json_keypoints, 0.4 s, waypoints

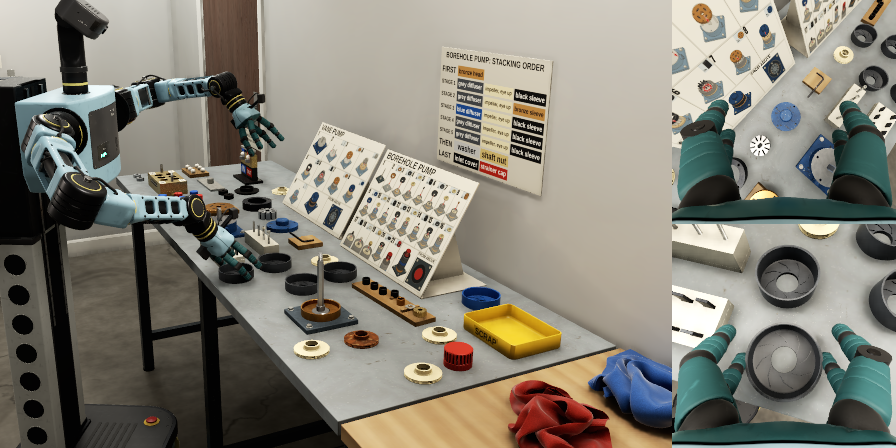R 470 -109 35, 45 46 -77, 71 -71 0, 100, tips 19 -58 131, 19 58 131, -19 50 133, -19 -50 133. L 481 323 251, 60 -23 -77, -35 -94 0, 112, tips 19 66 131, 19 -66 131, -19 -66 131, -19 66 131. Base. Camera 806 -1880 708, -5 95 -30, 100 5 0
{"right": {"points": [416.0, -163.5, 126.5, 427.8, -66.4, 34.7, 512.8, -151.1, 34.5], "thumb": [18.6, -58.1, 131.4], "index": [18.6, 58.1, 131.4], "middle": [-18.6, 49.6, 132.6], "ring": [-18.6, -50.1, 133.0]}, "left": {"points": [409.1, 349.7, 342.5, 458.5, 260.9, 250.7, 504.4, 384.3, 250.5], "thumb": [18.6, 66.1, 131.0], "index": [18.6, -66.1, 131.1], "middle": [-18.6, -66.1, 131.0], "ring": [-18.6, 66.1, 131.0]}, "base": [0.0, 0.0, 0.000]}

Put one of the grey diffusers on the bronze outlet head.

{"right": {"points": [417.1, -165.1, 142.2, 429.0, -68.1, 50.3, 513.9, -152.7, 50.1], "index": [18.6, 58.1, 131.8], "middle": [-18.6, 32.6, 133.6], "ring": [-18.6, -32.1, 134.0]}, "left": {"points": [409.0, 349.5, 342.4, 458.5, 260.8, 250.6, 504.4, 384.3, 250.6]}}
